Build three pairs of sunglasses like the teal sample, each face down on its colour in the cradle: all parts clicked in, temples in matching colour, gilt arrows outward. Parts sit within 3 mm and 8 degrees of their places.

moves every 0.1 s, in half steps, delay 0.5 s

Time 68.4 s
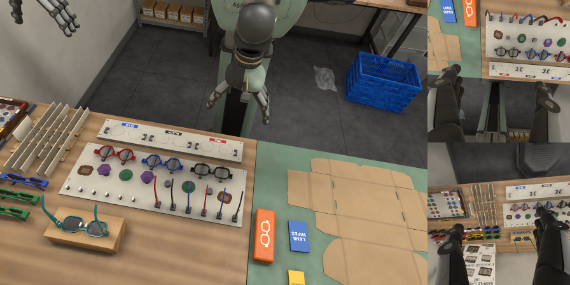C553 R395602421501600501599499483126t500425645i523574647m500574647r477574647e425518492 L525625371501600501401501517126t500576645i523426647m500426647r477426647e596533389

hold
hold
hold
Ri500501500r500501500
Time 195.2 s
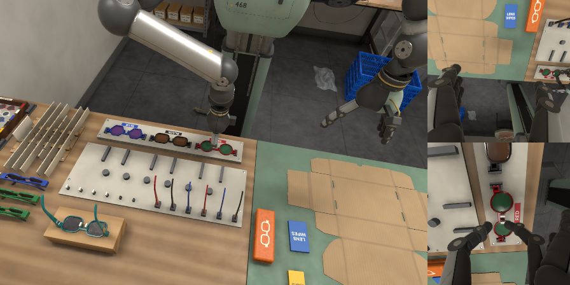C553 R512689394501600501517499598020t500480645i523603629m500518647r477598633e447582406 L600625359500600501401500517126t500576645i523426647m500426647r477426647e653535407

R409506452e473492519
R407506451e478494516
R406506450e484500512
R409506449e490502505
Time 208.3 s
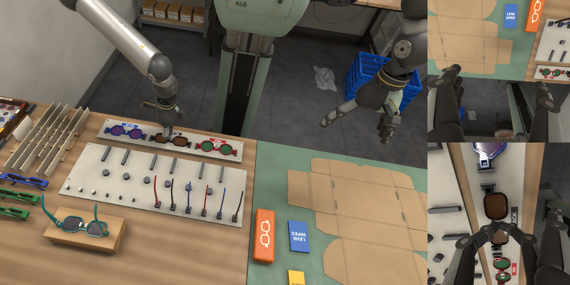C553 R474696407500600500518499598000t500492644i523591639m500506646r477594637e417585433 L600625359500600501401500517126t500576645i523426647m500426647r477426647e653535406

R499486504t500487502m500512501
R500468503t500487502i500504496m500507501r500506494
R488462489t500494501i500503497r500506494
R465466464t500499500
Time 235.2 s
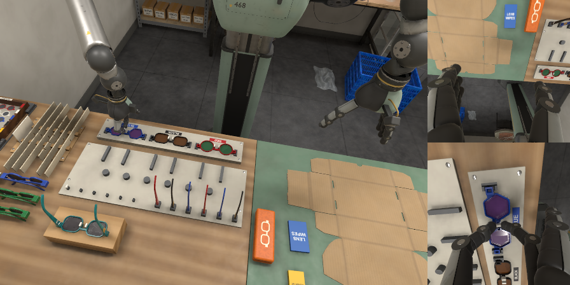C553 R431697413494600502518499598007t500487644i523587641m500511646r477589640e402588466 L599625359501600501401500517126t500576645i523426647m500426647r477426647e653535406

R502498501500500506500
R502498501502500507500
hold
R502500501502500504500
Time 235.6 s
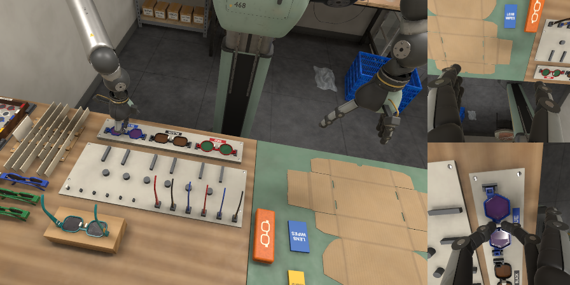C553 R431698413490599503518499598007t500487644i523587641m500511646r477589640e403588464 L599625359501600501401500517126t500576645i523426647m500426647r477426647e653535406

hold
hold
hold
hold
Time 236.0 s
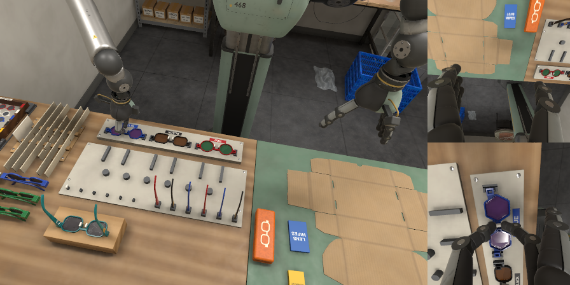C553 R431698413486599504518499598007t500487644i523587641m500511646r477589640e404588461 L599625359501600501401500517126t500576645i523426647m500426647r477426647e653535406

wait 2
R502498504
R502502504
R500504503
R502502501
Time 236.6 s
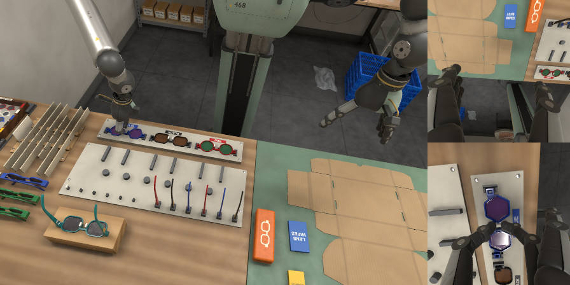C553 R431698413484599504518499598007t500487644i523587641m500511646r477589640e404589460 L599625359501600501401500517126t500576645i523426647m500426647r477426647e653535406

hold
hold
hold
hold
hold
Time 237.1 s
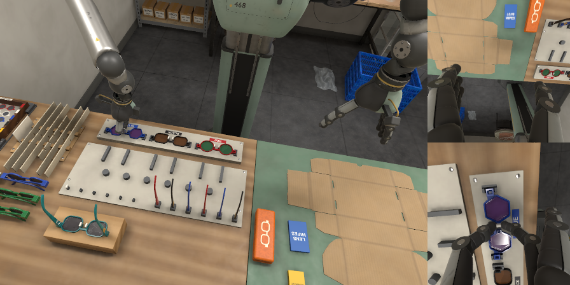C553 R431698414484599504518499598007t500487644i523587641m500511646r477589640e404589460 L599625359501600501401500517126t500576645i523426647m500426647r477426647e653535406

hold
Rt500503499m500494498
Rt500499500m500499500
Rm500501500
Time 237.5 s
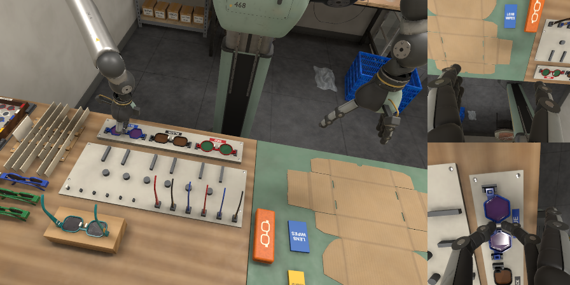C553 R431698414484599504518499598007t500487644i523587641m500511646r477589640e404589460 L599625359501600501401500517126t500576645i523426647m500426647r477426647e653535406

Rt500499500
Rt500499500m500501500
Rt500499500
Rt500497500m500502500
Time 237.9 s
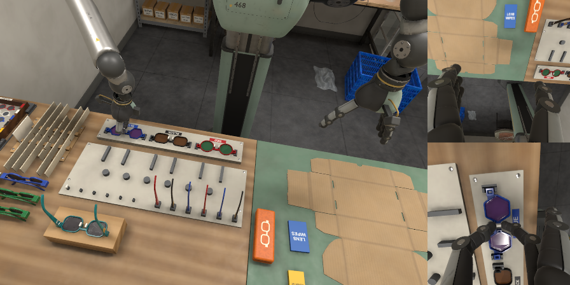C553 R431698414484599504518499598008t500486644i523587641m500512647r477589640e404589460 L599625359501600501401500517126t500576645i523426647m500426647r477426647e653535406

hold
Rt500498500i500503498m500503500r500502498
Ri500508494r500506495
R502494501i500508494r500505496
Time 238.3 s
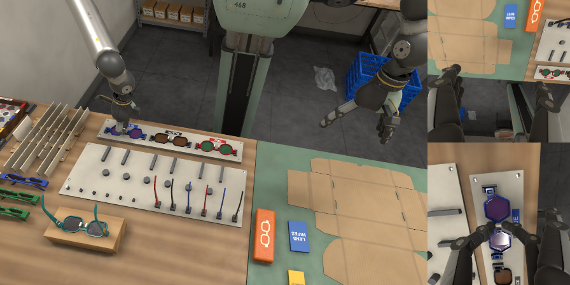C553 R431699414484599504518499598012t500484644i523587641m500513647r477589640e404589460 L599625359501600501401500517126t500576645i523426647m500426647r477426647e653535406

R500486503497500497500i500509493r500512490
R500484503498500493500i500510492
R499488504498500490500r500509493
R499490502498500487500
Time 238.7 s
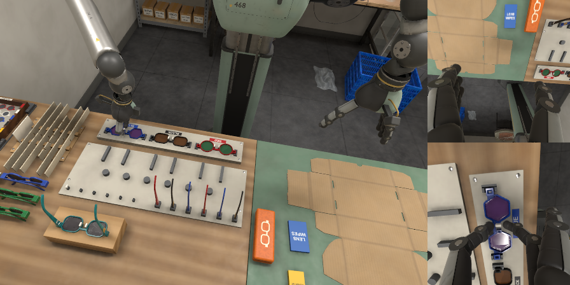C553 R431699414484599504518499598016t500482644i523589640m500516647r477589640e404589460 L599625359501600501401500517126t500576645i523426647m500426647r477426647e653535406

R499492502496500486500
R497494503496500486500i500501499r500504497
R499494504496500489500i500501499r500504497
R500494503497500492500r500504497
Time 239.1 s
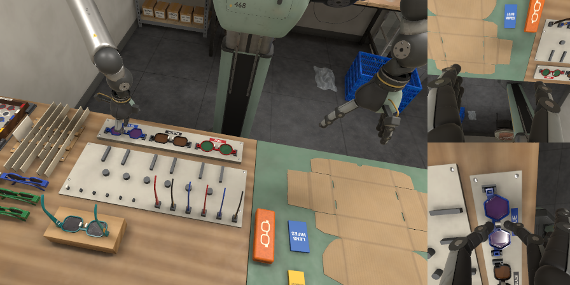C553 R431696414489599503518499598017t500482644i523600631m500517647r477595635e403588464 L599625359501600501401500517126t500576645i523426647m500426647r477426647e653535406

Rr500504496
Rr500503497
hold
Rt500502500m500495499
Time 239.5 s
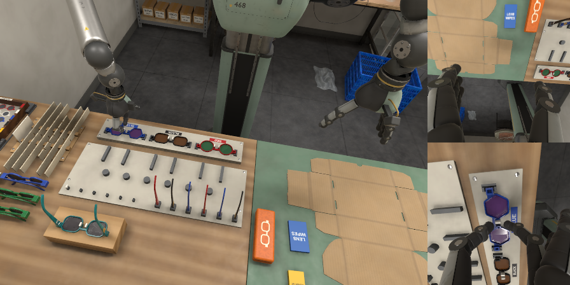C553 R431695414499600500518500598017t500482644i523602629m500517647r477599632e401586471 L599625359501600501401500517126t500576645i523426647m500426647r477426647e653535406

Rt500504500m500494499
hold
Rt500504500m500495500
Rt500504500m500496500
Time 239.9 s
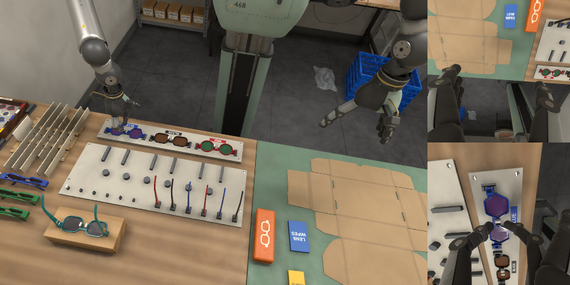C553 R431695414500600500518500598017t500482644i523602629m500517647r477602630e401586472 L599625359501600501401500517126t500576645i523426647m500426647r477426647e653535406

Rt500504500m500496500
Rt500504500m500495500
Rt500504500
Rt500504500m500497500
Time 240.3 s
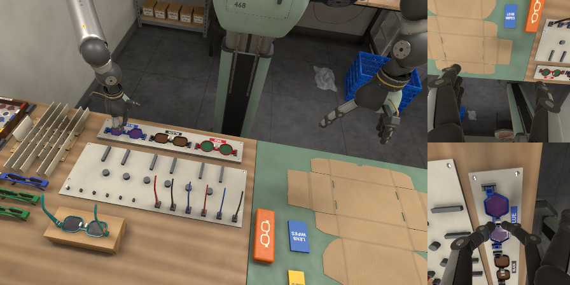C553 R431695414500600500518500598008t500486644i523602629m500511646r477602629e401586472 L599625359501600501401500517126t500576645i523426647m500426647r477426647e653535406

Rt500504500m500498500
R502502501t500501500m500497499
R502510501t500504498i500498502m500491496r500498502
R500516503t500503498i500494505m500493497r500495505
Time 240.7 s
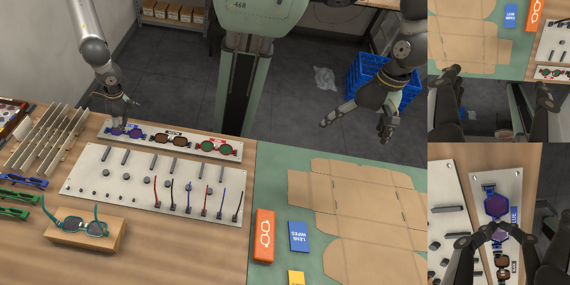C553 R431695414500600500518500598000t500490645i523602629m500506647r477602629e401586472 L599625359501600501401500517126t500576645i523426647m500426647r477426647e653535406

R500518503t500503499i500494505r500494505
R502518501t500506497i500494505m500489495r500494505
R500518503t500510496i500494505m500483493r500494504
Ri500493505r500494505
Ri500493505r500493505
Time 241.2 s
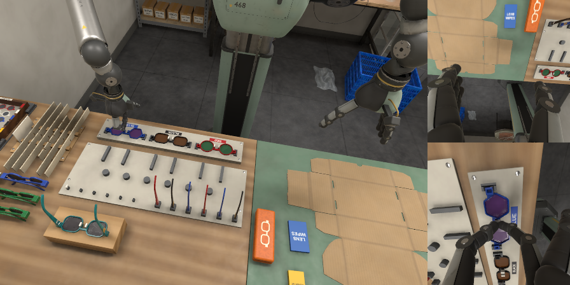C553 R431696414500600500518500598000t500491645i523602630m500505647r477602630e401587471 L599625359501600501401500517126t500576645i523426647m500426647r477426647e653535406

Rr500493504
R500516500501500498500t500507497i500499501m500486494r500499501
R500510500t500500499i500505496m500496497r500507495
R500504500501500498500t500492501i500509494m500508500r500515489
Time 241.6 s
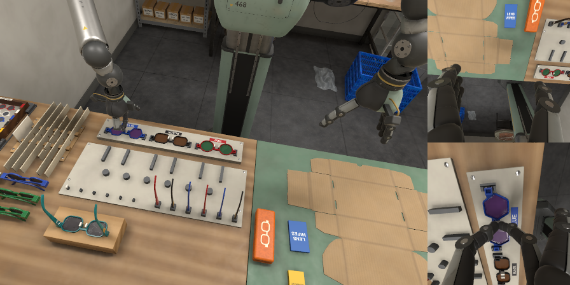C553 R431696414500600499518501598000t500492644i523595636m500505646r477594636e401587471 L600625359500600501401500517126t500576645i523426647m500426647r477426647e653535406

R500498500501500498500t500489501m500512501r500513490
R502484501t500487502i500510492m500512502
R502466504t500489502m500507501e500484500
R492460488t500495501r500503497
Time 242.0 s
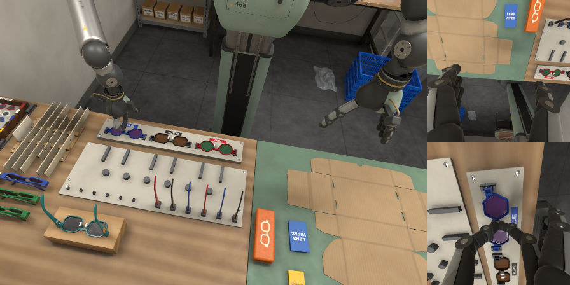C553 R431696414500600500518500598000t500492644i523591639m500505646r477588640e401587471 L600625359500600501401500517126t500576645i523426647m500426647r477426647e653535406

R476470455500500500500t500499500
R461486429t500501500
R453500414r500503497
R450508408
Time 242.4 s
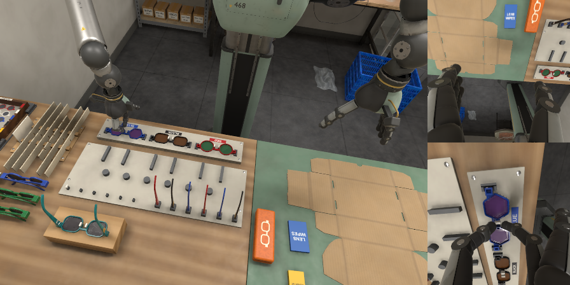C553 R431694414501600501518499598015t500483645i523600632m500516646r477600631e401585472 L599625358501600501401501517126t500576645i523426647m500426647r477426647e653535406

R450510408
R450510411
R452510413
R450510408
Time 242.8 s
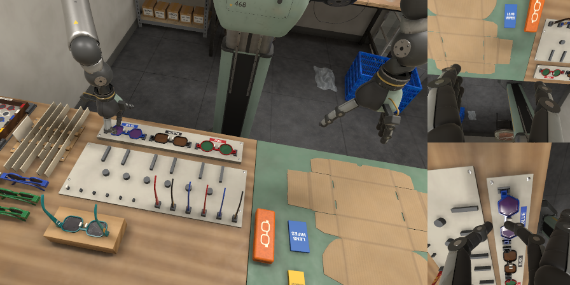C553 R423690400501600501518499598019t500480645i523603629m500517647r477600632e403585463 L599625359501600501401500517126t500576645i523426647m500426647r477426647e653535406

R449512410502500501500e571510392
R454510419e581508390
R462504435e581510411
R467504450497502503500e580526424
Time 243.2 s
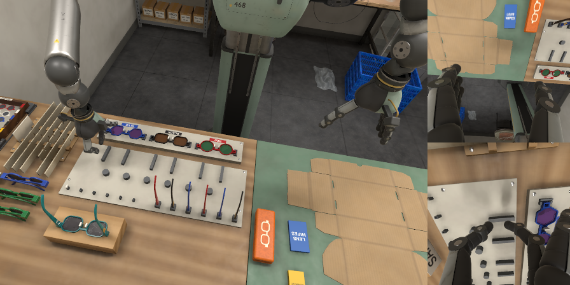C553 R411693380502600501518499598019t500481645i523603629m500517647r477600631e409587445 L599625359501600501401501517126t500576645i523426647m500426647r477426647e653535406

R470504458e593550430
R478512465e594568444
R487514473e569566470
R496508489e532540491
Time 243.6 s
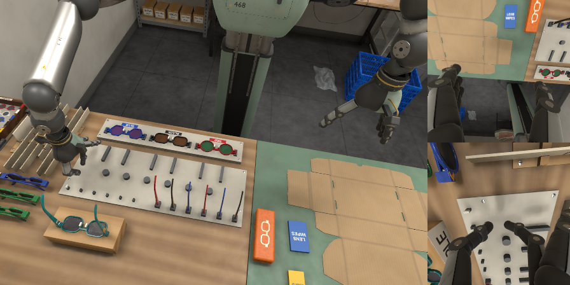C553 R403696363502600503517497598019t500481645i523603629m500517647r477600631e425590424 L599625358501600501401501517126t500576645i523426647m500426647r477426647e653535407

Re510516498
R500498506
hold
hold
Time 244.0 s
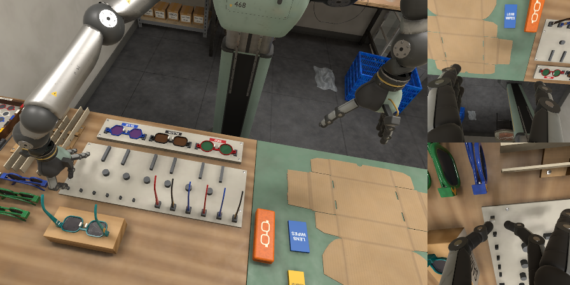C553 R397698354501600502517498598019t500481645i523603629m500517647r477600631e442601412 L599625359501600501401500517126t500576645i523426647m500426647r477426647e653535407

hold
hold
R503496508
R504496511
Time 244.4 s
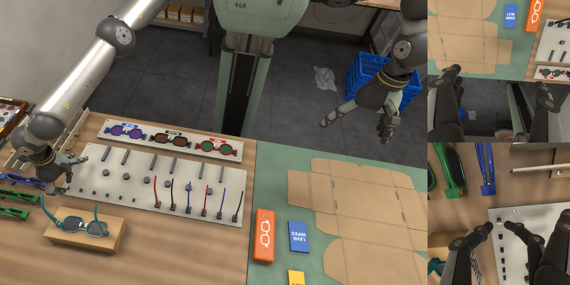C553 R396699353501600502518498598019t500481645i523603629m500517647r477600631e443603412 L599625359501600501401500517126t500576645i523426647m500426647r477426647e653535407

hold
hold
hold
hold
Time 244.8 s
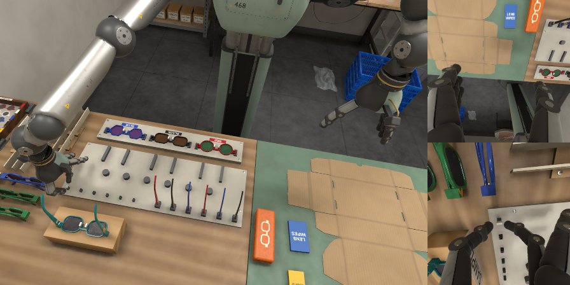C553 R397699353501600502518498598019t500481645i523603629m500517647r477600631e443603412 L599625359501600501401500517126t500576645i523426647m500426647r477426647e653535407

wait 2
R502502504497498500500
R503508503t500502500m500498500r500503498
R502508504t500505500m500495500
Rt500505500
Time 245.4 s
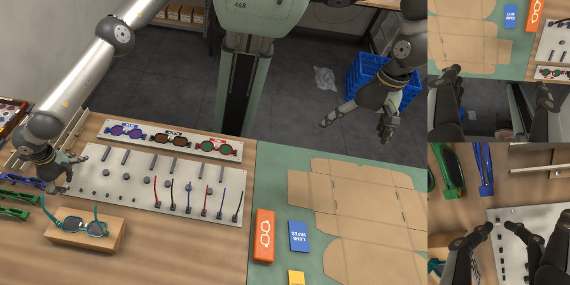C553 R397699353501600502518498598019t500481645i523603629m500517647r477600631e443602412 L599625359501600501401500517126t500576645i523426647m500426647r477426647e653535407

Rt500505500m500495500
Rt500505500m500495500
Rt500501500m500499500
R503498505t500503498i500499501m500494497r500499501
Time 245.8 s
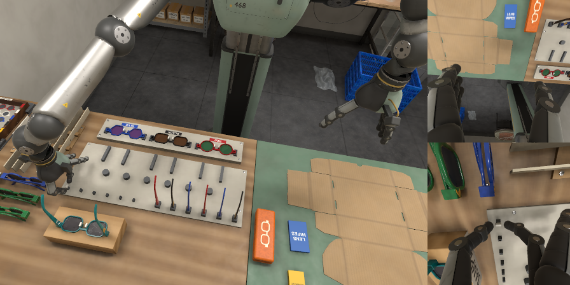C553 R396701353501600501517499599014t500483645i523603629m500515647r477602630e443604413 L599625359501600501401500517126t500576645i523426647m500426647r477426647e653535407

Rt500506497i500496503m500489495r500494505
Rt500508496i500492506m500487494
Rr500494505
Rt500508497i500494505r500494505
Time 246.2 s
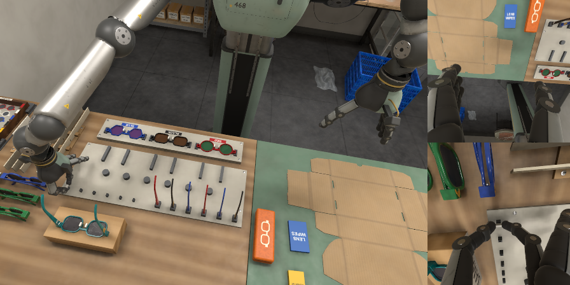C553 R396701353501600501517499599009t500486645i523603629m500513647r477603629e443604413 L599625359501600501401500517126t500576645i523426647m500426647r477426647e653535407

Ri500493504r500494505
Ri500493504r500493505
Ri500493504r500493504
R503492505i500493504r500496503
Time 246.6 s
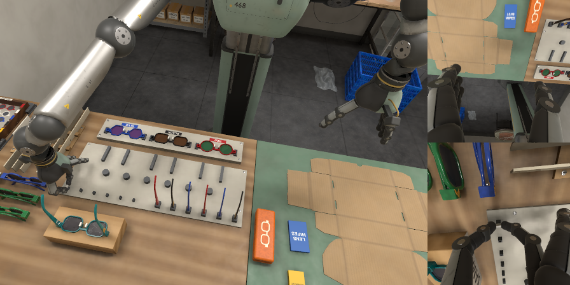C553 R396701353501600501517499599007t500487644i523596635m500511646r477597634e443604413 L599625359501600501401500517126t500576645i523426647m500426647r477426647e653535407

R503476505499500502500r500495503
R505464510i500494503r500495503
R511474523500502500500i500494503r500498501e472468510
R518486534501502498500r500499501e445466529
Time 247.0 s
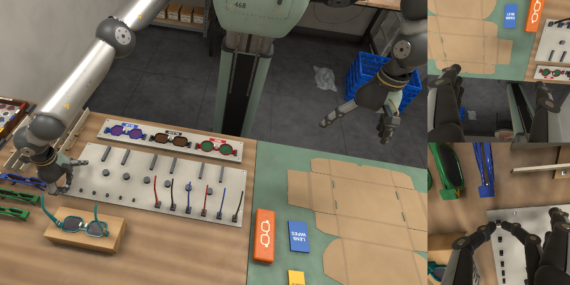C553 R396701353501600501517499599007t500487644i523588639m500511646r477589640e443604413 L599625359501600501401500517126t500576645i523426647m500426647r477426647e653535407

R521486534501498498500i500496502r500498501
R521484531r500499500
R520486528r500502499
R522490530r500500499
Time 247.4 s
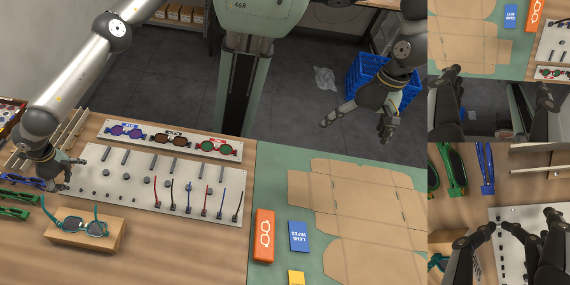C553 R397696354500600500518500598007t500487644i523581643m500511646r477584643e439598414 L599625358501600501401500517126t500576645i523426647m500426647r477426647e653535407

R533492545
R543494567r500499500
R551494582r500496502
R557496590r500495502
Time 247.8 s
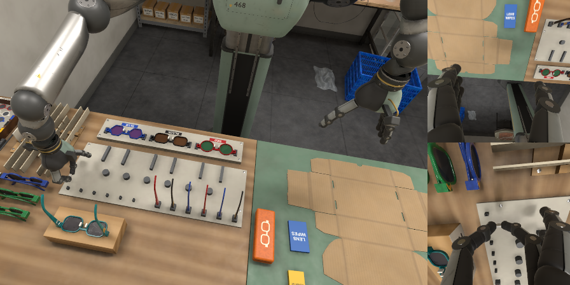C553 R401694361500600500517500599007t500487644i523578645m500511646r477584643e424591425 L599625359501600501401500517126t500576645i523426647m500426647r477426647e653535407

R560498592
R562498594
R562498594
R562498594
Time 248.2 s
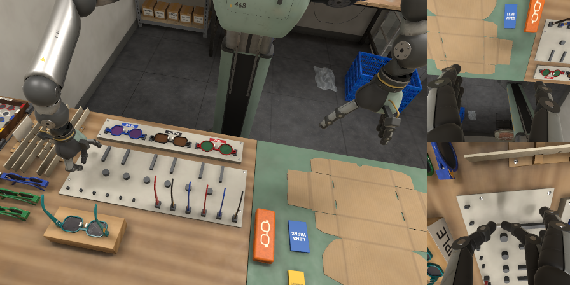C553 R409693373500600500517500598007t500487644i523578645m500511646r477583643e412589441 L599625359501600501401500517126t500576645i523426647m500426647r477426647e653535407

R558498588500500500500
R547498573
R537502559
R525510541501500498500
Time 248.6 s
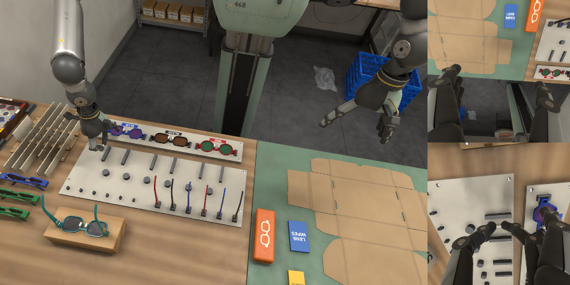C553 R424692396500600500517500598007t500487644i523578645m500511646r477578645e404588458 L599625359501600501401500517126t500576645i523426647m500426647r477426647e653535406

R516518524
R509524514
R505522507
R503510503
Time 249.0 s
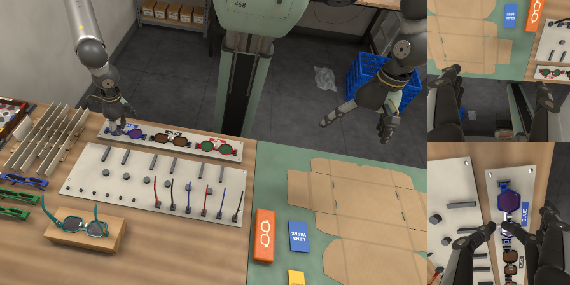C553 R432692410500600500518500598007t500487644i523578645m500511646r477578645e402587469 L599625359501600501401500517126t500576645i523426647m500426647r477426647e653535406

hold
hold
hold
hold
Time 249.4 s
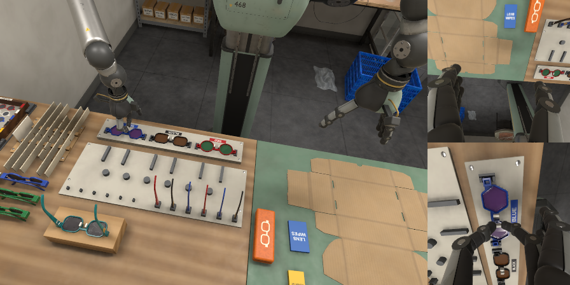C553 R435697413501600500518500598007t500487644i523578645m500511646r477578645e402589470 L599625359501600501401500517126t500576645i523426647m500426647r477426647e653535406

R500498500
R500498497
hold
hold
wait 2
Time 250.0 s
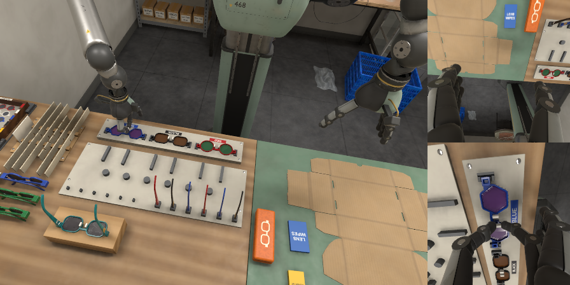C553 R435697414501600500518500598007t500487644i523578645m500511646r477578645e402589470 L599625359501600501401500517126t500576645i523426647m500426647r477426647e653535406

hold
R501502498
R501504498
R503504500
R503504500
R502502501
hold
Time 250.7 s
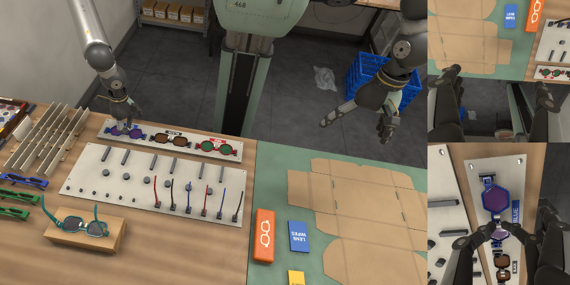C553 R434698413501600500518500598007t500487644i523578645m500511646r477578645e402589469 L599625359501600501401500517126t500576645i523426647m500426647r477426647e653535406

hold
hold
hold
hold
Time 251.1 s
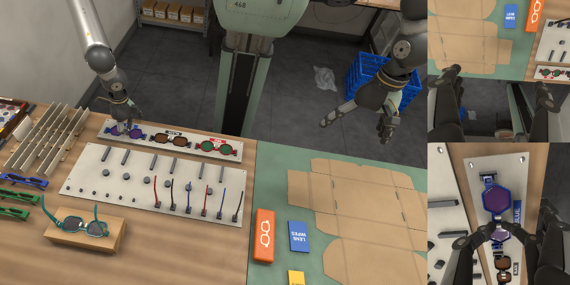C553 R435699413501600500518500598007t500487644i523578645m500511646r477578645e402590468 L599625359501600501401500517126t500576645i523426647m500426647r477426647e653535406

hold
Rt500504499m500493498
Rt500501500m500499500
Rt500499500m500501500
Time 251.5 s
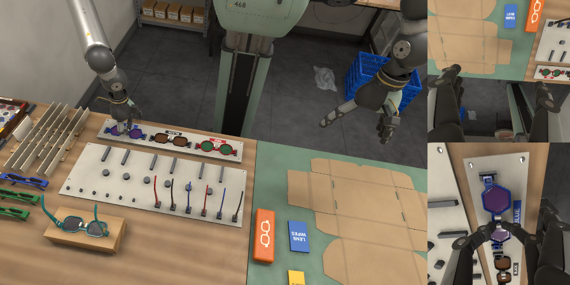C553 R435699413501600500518500598007t500487644i523578645m500511646r477578645e402590468 L599625359501600501401500517126t500576645i523426647m500426647r477426647e653535406

hold
Rt500499499m500501499
Rt500499500
Rt500497500m500502500
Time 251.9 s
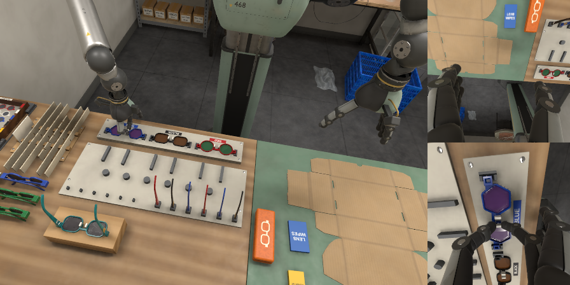C553 R435699413501600500518500598009t500486645i523578645m500512647r477578645e402590468 L599625359501600501401500517126t500576645i523426647m500426647r477426647e653535406

Rm500502500
R502494501t500498500i500502499r500502499
R502486501i500512494m500502500r500512494
R503480503t500499500i500517491r500517491
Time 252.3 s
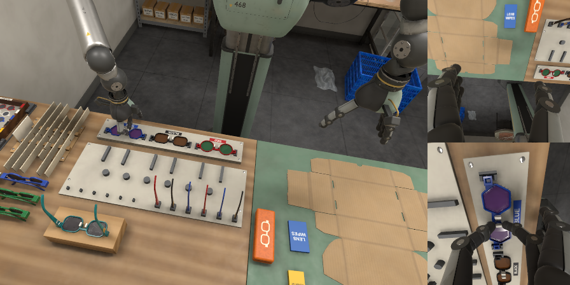C553 R435699413501600500518500598011t500485644i523578645m500514646r477578645e402590468 L599625359501600501401500517126t500576645i523426647m500426647r477426647e653535406

R503480505i500514492r500514492
R500486506i500513491r500512491
R500492503i500509493r500508494
Ri500507494r500507494
